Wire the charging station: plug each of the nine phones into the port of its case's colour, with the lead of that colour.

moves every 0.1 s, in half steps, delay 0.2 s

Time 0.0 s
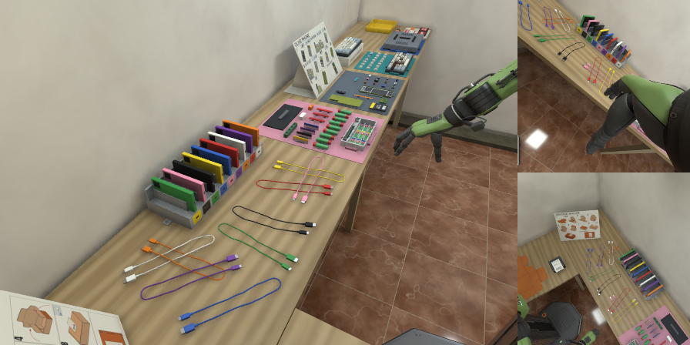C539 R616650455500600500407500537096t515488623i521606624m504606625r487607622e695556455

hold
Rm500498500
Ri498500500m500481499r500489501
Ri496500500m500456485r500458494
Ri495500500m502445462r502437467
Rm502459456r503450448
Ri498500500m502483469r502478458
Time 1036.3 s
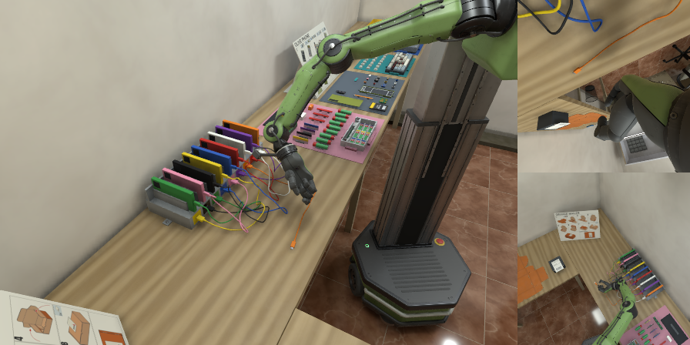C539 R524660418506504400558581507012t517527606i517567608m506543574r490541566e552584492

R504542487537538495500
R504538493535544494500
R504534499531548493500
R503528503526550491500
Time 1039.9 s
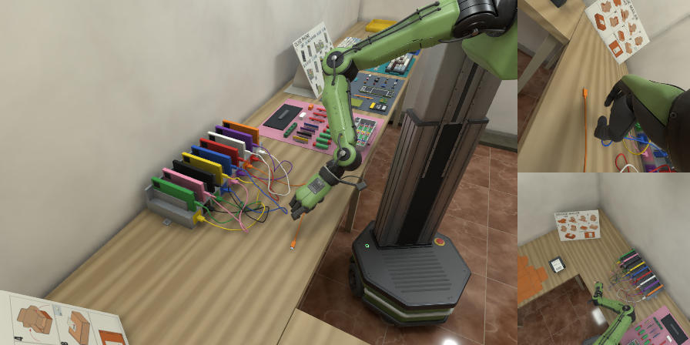C539 R525682424474596513420486442012t517527606i517567608m506543574r490541566e558597494

R495506490467546492500
R493508489467544492500
R493510489467544492500
R492512491465544491500
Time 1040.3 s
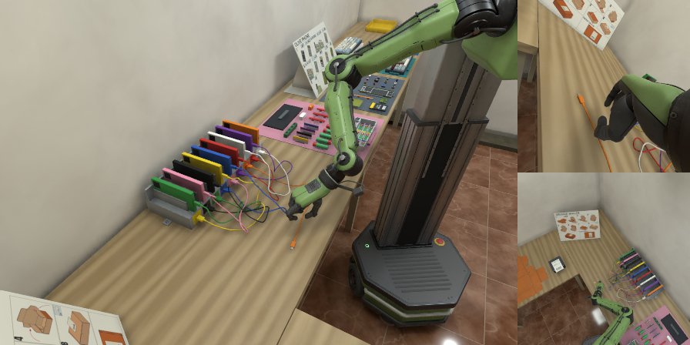C539 R524684421482598497405482476012t517527606i517567608m506543574r490541566e561602492

R492512491465546491500
R492514491467544492500
R492512491469540492500
R496510492473536494500
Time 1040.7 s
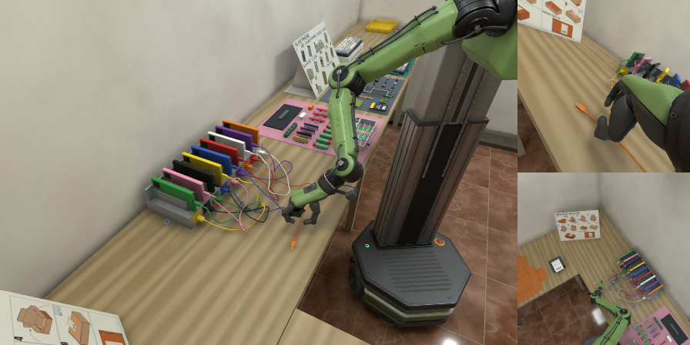C539 R523686419484596478402486511012t517527606i517567608m506543574r490541566e565608490

R497508495478530495500
R499506496484522497500
R498504499492512498500
hold
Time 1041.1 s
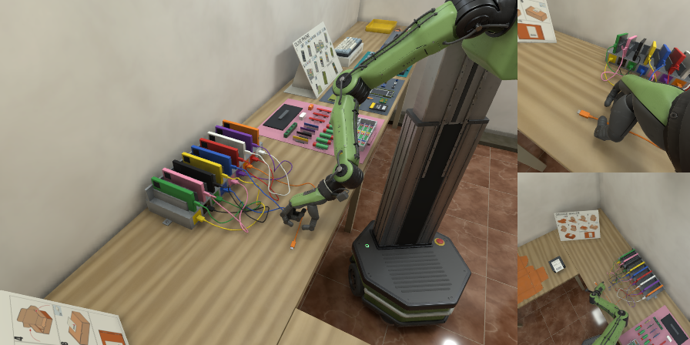C539 R522689417481591464408495538012t517527606i517567608m506543574r490541566e567611488

R500500500500500500500
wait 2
R497506491501498498500
R491512481501496498500
R489518474499494496500
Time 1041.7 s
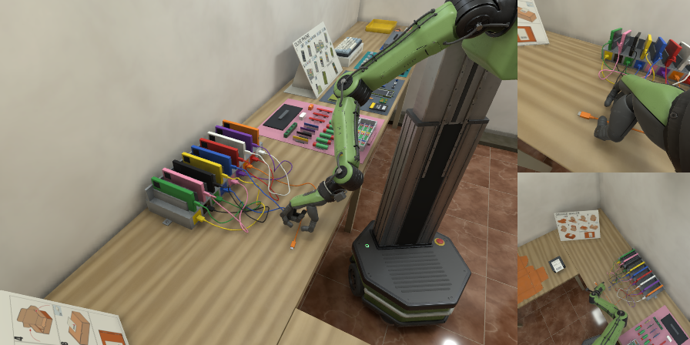C539 R521689416481591463408496539012t517527606i517567608m506543574r490541566e568612487

R492520472499494496500
R493518475501496496500
R492516479501496496500
R495516484503496497500
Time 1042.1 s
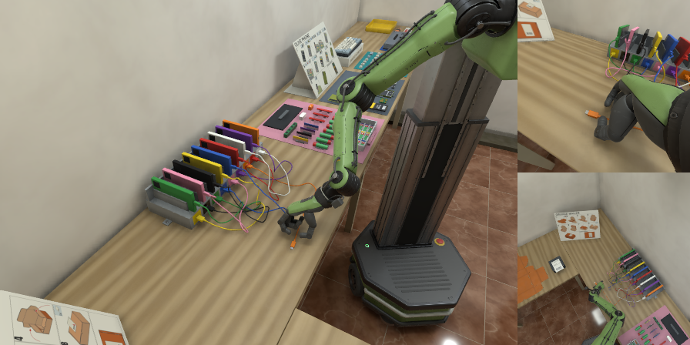C539 R520693411484591463407499536012t517527606i517567608m506543574r490541566e571615482

R497514489
R498510493503500499500
R501510498503500499500
R500510500503500499500
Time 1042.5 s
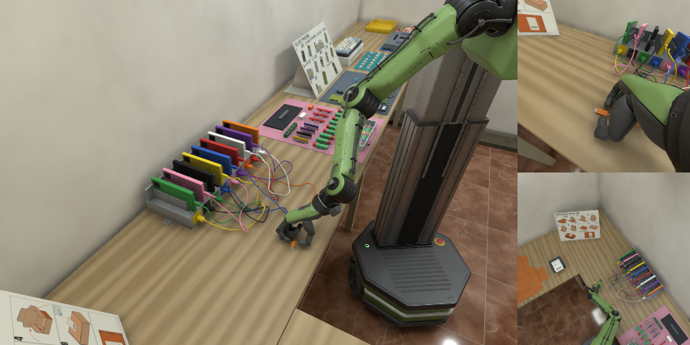C539 R519696408487592464406500534012t517527606i517567608m506543574r490541566e573618478

R500508500503498499500
R500508500
hold
hold
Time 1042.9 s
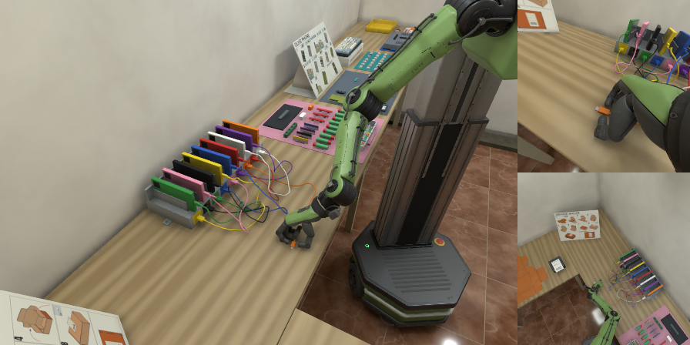C539 R519697408488593465406500533012t518528606i518567607m506543574r490541566e573618476

Rt500508501i501492501
R499508502t500504500i500496499
Rt501513495i502488494m500500498r500500498
Rt502520490i504482489m500500497r500500497
Rt502520490i504483490m500500497
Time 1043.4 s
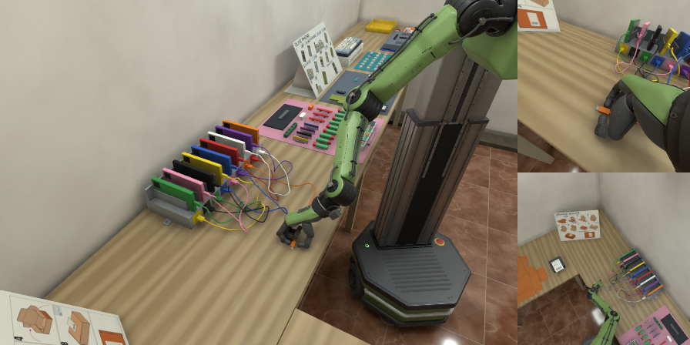C539 R519697408488593465406500533005t518532605i518562607m506543574r490541566e573618476

Ri504483491m500500497r500500497
Rt501520489i504482490m500500497r500500497
Rt501519488i504481489m500500497
Ri504481488m500500497r500500497
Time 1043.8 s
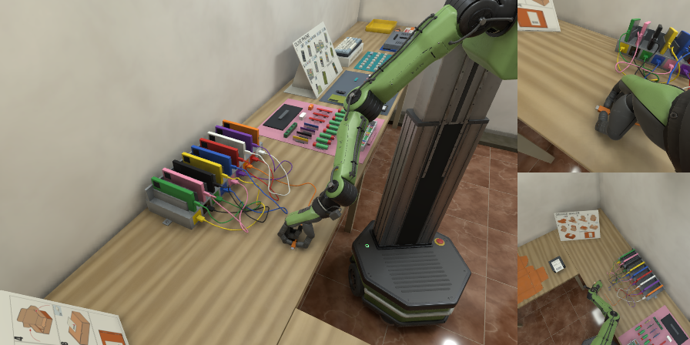C539 R519697408488593465406500533000t520536605i518560606m506543570r490541562e573618476

hold
R496502501m500500497r500501497
R496500501500502500500
R496496501497502501500
